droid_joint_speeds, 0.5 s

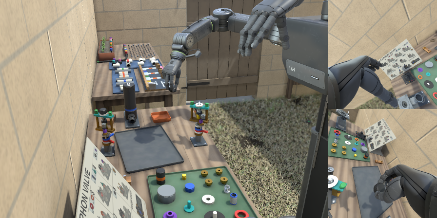R joints 108 67 -117 105 97 -42 -4, 533 -272 1097, 0 0 -100, 79 61 0, 20, tips 12 23 104, 20 55 105, 5 57 105, -9 36 47, -18 35 43. L joints 152 53 -130 85 108 -73 24, 543 340 1389, 0 0 -100, -100 0 0, 81, tips 13 10 103, 18 -89 104, 3 -90 105, -11 -90 102, -24 -88 86. Torso joints 836. Base. Camera 904 849 1522, -26 -88 -40, -96 29 -3

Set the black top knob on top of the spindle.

[-0.12, -0.02, 0.12, -0.10, 0.40, -0.10, -0.70, 0.93, 0.000, 0.000, 0.000, 0.000, 0.000, 0.000, 0.000, 0.000, 0.000, 0.000, 0.000, 0.000, 0.000, 0.000, 0.000, 0.00, 0.00, 0.00, 0.00, 0.00, 0.00, 0.00, 0.00, 0.000, 0.000, 0.000, 0.000, 0.000, 0.000, 0.000, 0.000, 0.000, 0.000, 0.000, 0.000, 0.000, 0.000, 0.000, 0.000, 0.000, 0.000, 0.000]
